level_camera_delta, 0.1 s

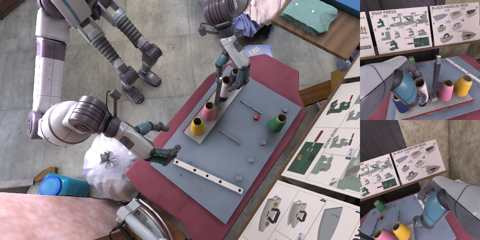R -90 717 196, 66 69 29, 40 0 -92, 55, tips 21 20 153, 34 95 155, 9 96 155. L 114 784 429, -24 90 -37, -83 0 55, 36, tips 21 -29 153, 34 -84 155, 9 -87 154. Base. Camera 1736, -7 94 34, 100 8 0

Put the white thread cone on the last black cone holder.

R500500500500500500501t500499500i500501500 L500525500500500500485t502483496i499510498m500508498 B500500500
